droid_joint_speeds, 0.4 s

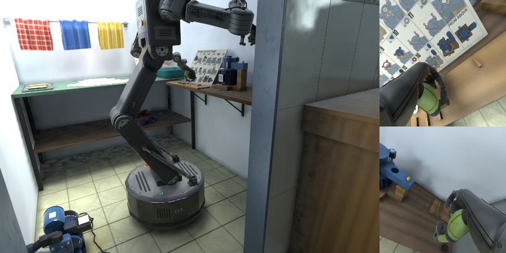R joints 63 50 -54 122 52 -89 52, 473 -183 1036, 0 0 -100, 99 13 0, 23, tips 17 21 106, 17 73 107, 6 44 74, -10 40 66, -21 39 60. L joints -25 55 3 112 31 -48 32, 366 413 784, -1 1 -100, -99 -12 1, 2, tips 18 -34 106, 19 -57 108, 7 -44 68, -10 -41 61, -22 -40 55. Torso joints 457. Base. Camera -329 -1296 1027, 35 88 -32, 93 -38 -3

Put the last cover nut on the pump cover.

[0.00, 0.00, 0.00, 0.00, 0.00, 0.00, 0.00, 0.75, 0.000, 0.000, 0.000, 0.000, 0.000, 0.000, 0.000, 0.000, 0.000, 0.000, 0.000, 0.000, 0.000, 0.000, 0.000, -0.07, 0.35, -0.04, 0.19, -0.04, -0.04, 0.48, 1.00, 0.000, 0.000, 0.000, 0.000, 0.000, 0.000, 0.000, 0.000, 0.000, 0.000, 0.000, 0.000, 0.000, 0.000, 0.000, 0.000, 0.000, 0.000, 0.000]
